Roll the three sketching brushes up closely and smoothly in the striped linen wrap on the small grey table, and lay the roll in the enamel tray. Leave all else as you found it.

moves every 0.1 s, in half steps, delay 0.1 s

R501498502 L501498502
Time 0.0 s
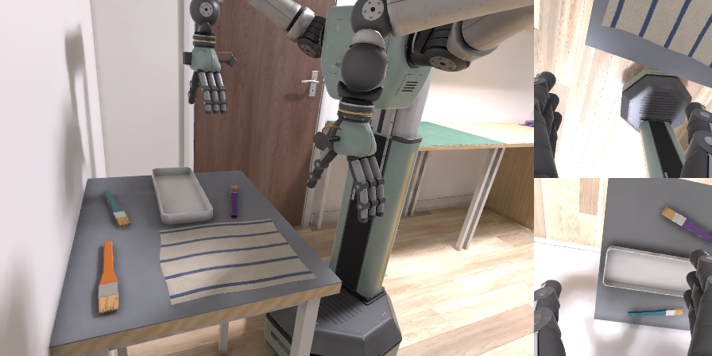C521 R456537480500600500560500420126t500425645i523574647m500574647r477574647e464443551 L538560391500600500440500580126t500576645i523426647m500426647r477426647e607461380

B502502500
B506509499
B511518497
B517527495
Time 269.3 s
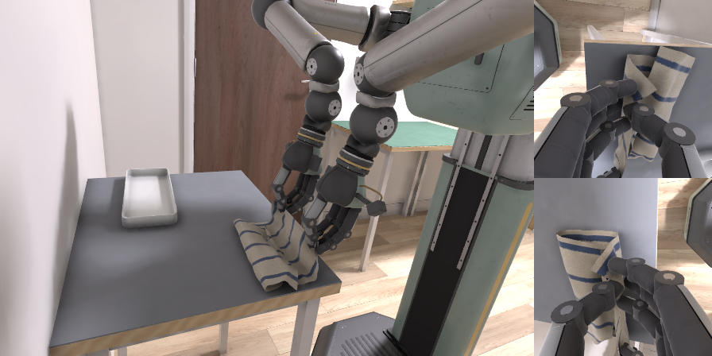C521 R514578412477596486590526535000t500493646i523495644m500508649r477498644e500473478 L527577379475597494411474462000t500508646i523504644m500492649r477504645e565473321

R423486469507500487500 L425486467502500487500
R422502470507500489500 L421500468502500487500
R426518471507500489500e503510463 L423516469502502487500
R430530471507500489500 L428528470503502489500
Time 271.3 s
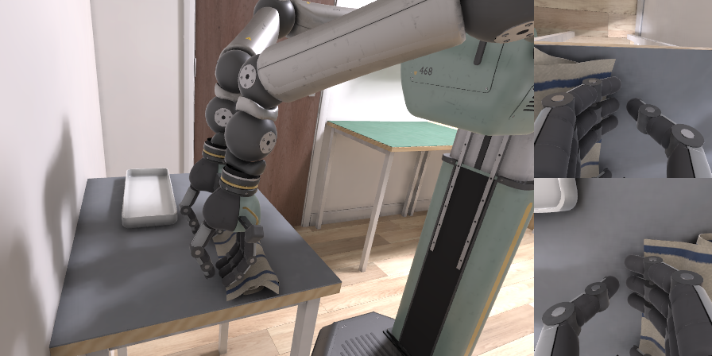C521 R472586396483598493592518536007t500487645i523511647m500511647r477511647e502479464 L485585362482598493409481464007t500513645i523488646m500488646r477488647e555479335

R497474499t500490500i500510500m500510500r500510500 L497476499t500509500i500491500m500490500r500490500
Lr500493500
L503498501
hold
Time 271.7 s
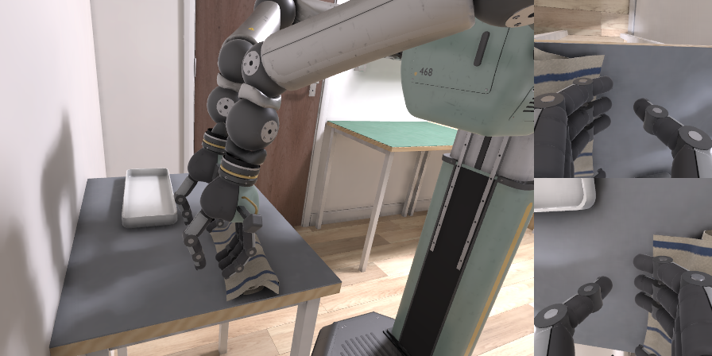C521 R470581395480598492591521536024t500478645i523520647m500520647r477520647e502477464 L483581361480598492409478464024t500521645i523480646m500480646r477479647e556476334

R502496506i500501500 L505494496t500502500i500498500r500499500
R496484520501500497500t500496500i500504500m500504500r500504500 L515482481501500497500t500505500i500495500m500496500r500496500
R485472538503500495500t500493500i500507500m500507500r500507500e495482525 L529468464502500493500t500508500i500492500m500493500r500492500
R470472559502500493500t500490500i500510500m500510500r500510500e493478538 L547460454504500492500t500510500i500490500m500490500r500490500
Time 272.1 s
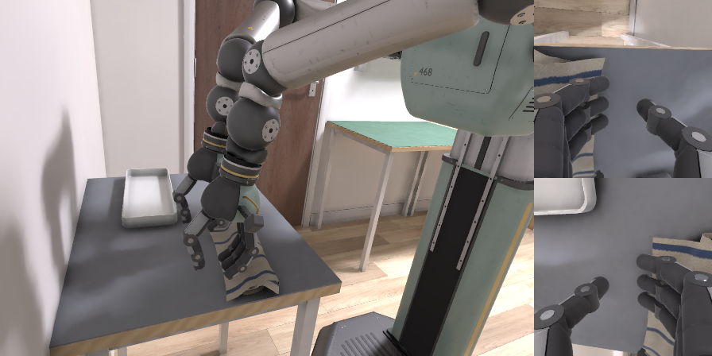C521 R470580397481598493591520536029t500476645i523523647m500523647r477523647e502476466 L485580360480598492409479464030t500524645i523477646m500477646r477477647e557475332

R463480576502500493500t500489500i500511500m500511500r500511500 L562462458504500492500t500512500i500489500m500489500r500489500
R458490588504498492500 L575470471504498492500t500512500i500489500m500488500r500489500
R454496594504498492500 L583476485503498491500r500492500
R452498594503500491500 L589480491501500491500m500495500
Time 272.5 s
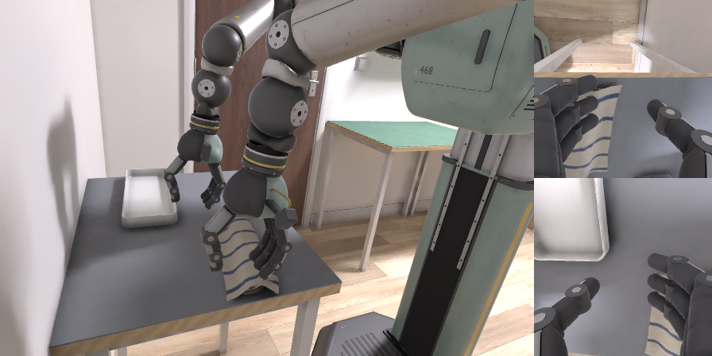C521 R462576412486599495592515537051t500465645i523534647m500534647r477534647e500472477 L497572351486599495408485463054t500536645i523465647m500465647r477465647e566469321

R452500594501500491500 L590482493502500493500
R452502594502500493500 L590484493504500492500
R456510587504498492500 L588484494503500491500r500499500
R467532569504498492500 L586484494503498491500e544486472
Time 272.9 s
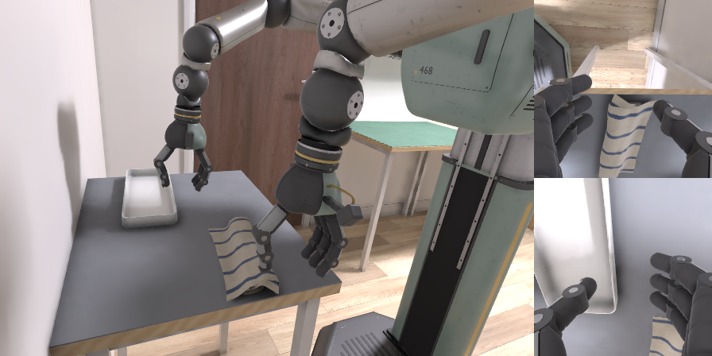C521 R452576433492600496593508537055t500463645i523536647m500536647r477536647e499472488 L516568349491600497408491463063t500541645i523461647m500460647r477461647e577466311

R481552546504500492500 L580486494503498491500
R490554522505500494500 L561488496503500491500
R497540505503500495500 L541492498504500492500
R503520501 L521496500503500495500
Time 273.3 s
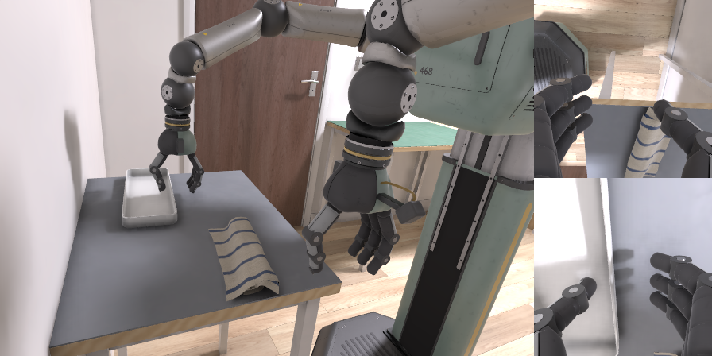C521 R446586444498600499592502538055t500463645i523536647m500536647r477536647e499479487 L533566347498600499408497462063t500541645i523461647m500460647r477460647e587463305

L508498500
R503498501500500500500
R503498501
hold
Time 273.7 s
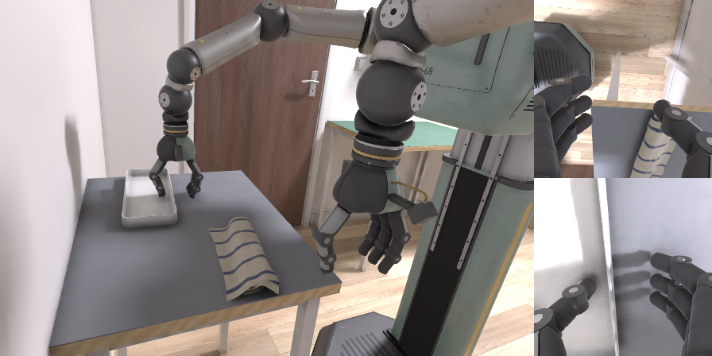C521 R446588444500600500593500538055t500463645i523536647m500536647r477536647e499481486 L535565347500600500408500462063t500541645i523461647m500460647r477460647e588463304

hold
R505498503
R514498506
R524498511
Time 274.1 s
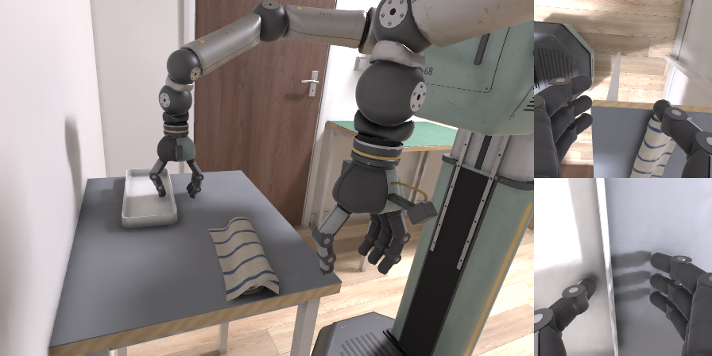C521 R447588444500600500593500538055t500463645i523536647m500536647r477536647e499481486 L535565347500600500408500462063t500541645i523461647m500460647r477460647e588463304

R532498515
R534496515
R536496516
R536498516
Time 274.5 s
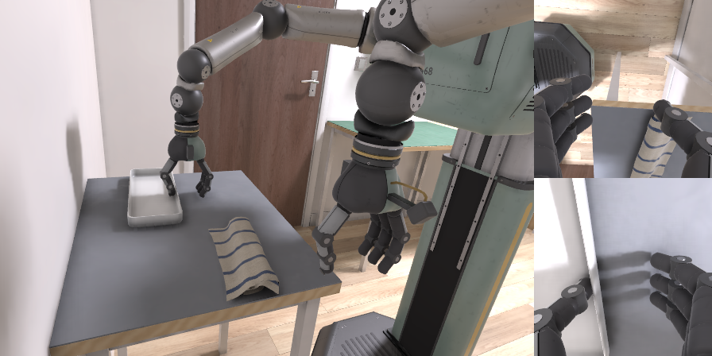C521 R453588447500600500593500538056t500462645i523536647m500536647r477536647e499479493 L535565347500600500408500462063t500541645i523461647m500460647r477460647e588463304

R539498517t500501499
R538498515
R536498516
R534498515
